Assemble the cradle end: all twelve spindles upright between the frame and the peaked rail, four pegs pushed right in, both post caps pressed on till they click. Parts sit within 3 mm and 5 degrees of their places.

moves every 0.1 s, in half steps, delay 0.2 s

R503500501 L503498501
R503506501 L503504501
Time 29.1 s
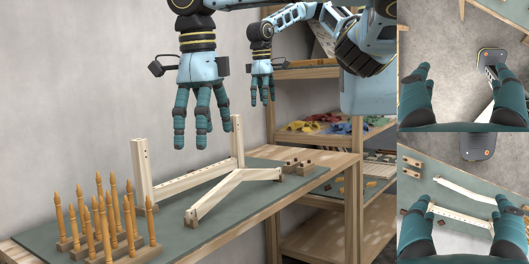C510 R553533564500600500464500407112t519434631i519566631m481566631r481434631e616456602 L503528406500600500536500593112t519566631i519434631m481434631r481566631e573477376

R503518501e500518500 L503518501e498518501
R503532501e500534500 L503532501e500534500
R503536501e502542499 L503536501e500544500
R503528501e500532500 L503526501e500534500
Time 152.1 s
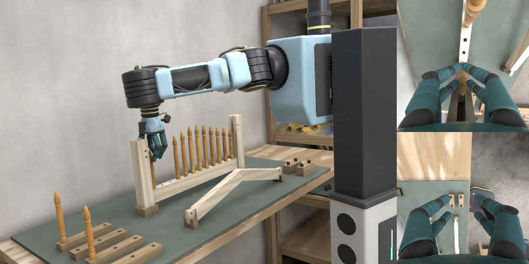C510 R623542638500600500573500432043t519470631i519530631m481530631r481470631e688504600 L459571554500600500579500438000t519506631i519491630m481486631r481515631e468511478

L501434497i500493500m500496500
L499404496i500497500
L497390491500496500500
L487400462500486500500
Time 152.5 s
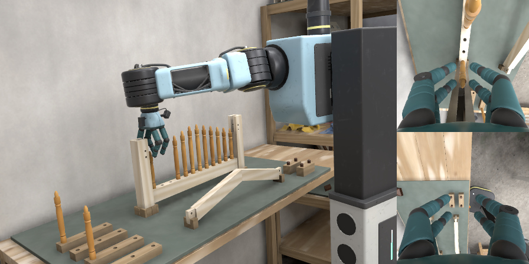C510 R623542638500600500573500432043t519470631i519530631m481530631r481470631e688504600 L459566554500600500579500438024t519520631i519480631m481480631r481520631e468510478

L474422433500474500500
L464452404499464498500
L459476389497460499500
L455494384497456499500
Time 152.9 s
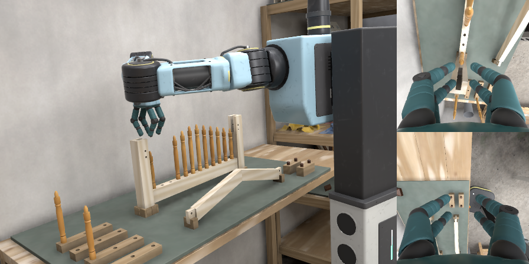C510 R623542638500600500573500432043t519470631i519530631m481530631r481470631e688504600 L457548549500600501583501444026t519521631i519479631m481479631r481520631e469506474

L457502384498456501500
L457510384498456501500
L457518384498456501500e547494430
L457524384500456500500
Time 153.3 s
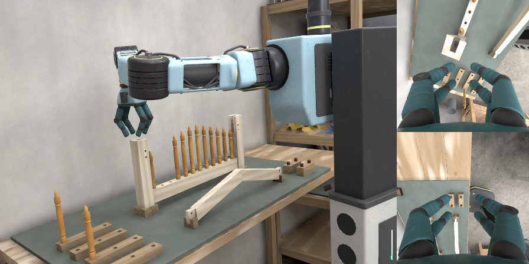C510 R623542638500600500573500432043t519470631i519530631m481530631r481470631e688504600 L449546529500600501595500468026t519521631i519479631m481479631r481520631e476503458

L457530384500458500500
L457532384498458501500
L457532384498458501500
L458530386498458501500
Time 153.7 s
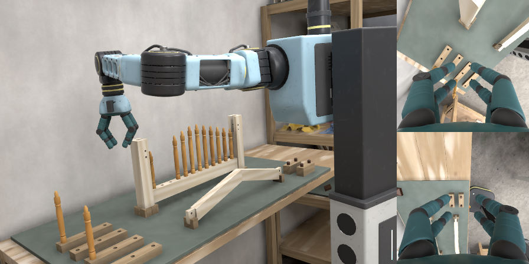C510 R623542638500600500573500432043t519470631i519530631m481530631r481470631e688504600 L441550508500600501600500495026t519521631i519479631m481479631r481520631e485502446

L458530386498458501500e531500474
L458532386498458501500
L461536389498458501500
L467552408499466503500
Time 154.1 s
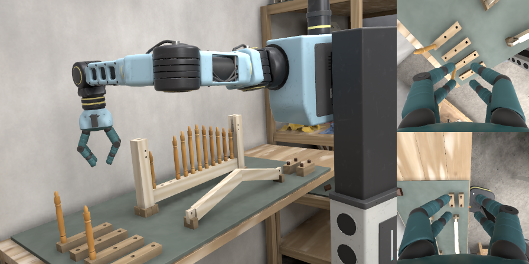C510 R623542638500600500573500432043t519470631i519530631m481530631r481470631e688504600 L433556487501600500598499522026t519521631i519479631m481479631r481520631e493501439

L476566432499476503500
L487580462499486503500
L495584485e491514505
L501578497
